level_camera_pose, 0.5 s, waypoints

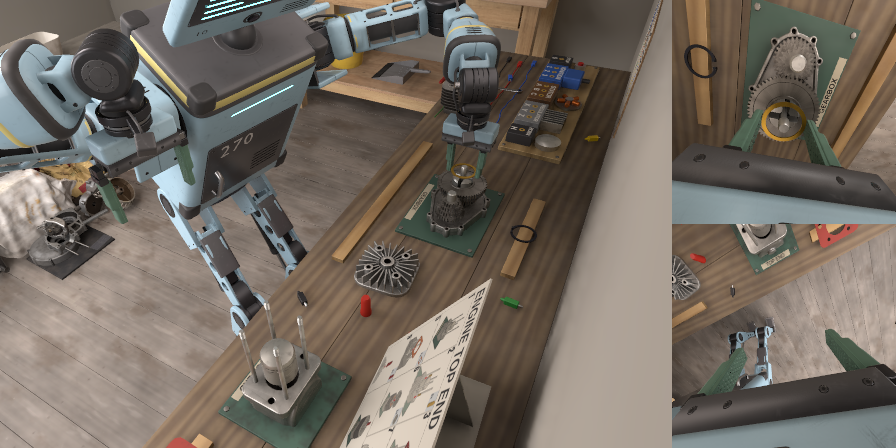R -300 455 594, 0 100 0, -68 0 -73, 110. L 265 678 938, 0 100 1, -87 -1 50, 57. Base. Camera 800, -3 67 75, 100 5 0
R425614398500600500432500427110 L566669484500600501413499550057 B500500500

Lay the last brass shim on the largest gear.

L566676485500600501414499550047
